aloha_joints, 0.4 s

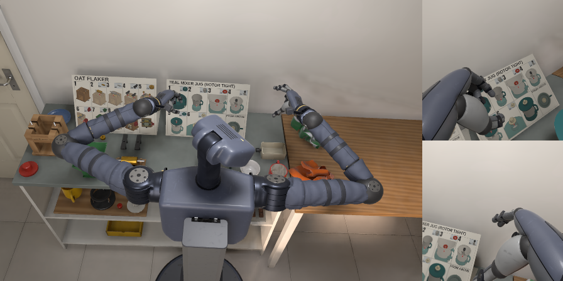R joints 59 87 -47 125 68 -30 60, 528 -271 412, 45 54 -71, 87 -7 49, 96, tips 15 -12 123, 24 106 124, 6 106 125, -10 40 66, -21 39 59. L joints 85 67 -78 125 -122 41 -116, 533 141 343, 25 -48 -84, -91 20 -38, 20, tips 15 -22 124, 15 -72 125, 6 -43 74, -10 -40 66, -21 -39 60. Torso joints 793. Base. Camera -547 14 1460, 63 -1 -78, 4 -100 5
[1.481, 1.161, -1.363, 2.187, -2.129, 0.722, -2.020, 0.21, 0.015, -0.022, 0.124, 0.015, -0.072, 0.125, 0.006, -0.043, 0.074, -0.010, -0.040, 0.066, -0.021, -0.039, 0.060, 1.034, 1.525, -0.814, 2.188, 1.195, -0.524, 1.045, 1.00, 0.015, -0.012, 0.123, 0.024, 0.106, 0.124, 0.006, 0.106, 0.125, -0.010, 0.040, 0.066, -0.021, 0.039, 0.059, 0.793, 0.000, 0.000, 0.000]

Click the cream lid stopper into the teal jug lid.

done
